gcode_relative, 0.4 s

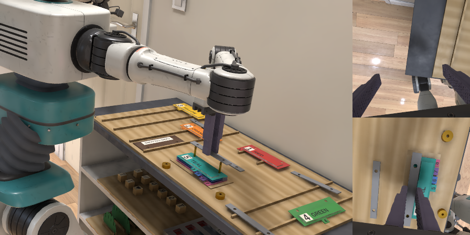R 313 -382 876, 0 -1 -100, -96 28 0, 17. L 410 180 953, 0 0 -100, 0 -100 0, 128. Base. Camera -705 -971 1399, 76 54 -35, 61 -79 11

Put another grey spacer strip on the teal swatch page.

T1 G91 G1 X0.7 Y4.5 Z-1.4 A0.3 B-0.3 C0.1 S9.5
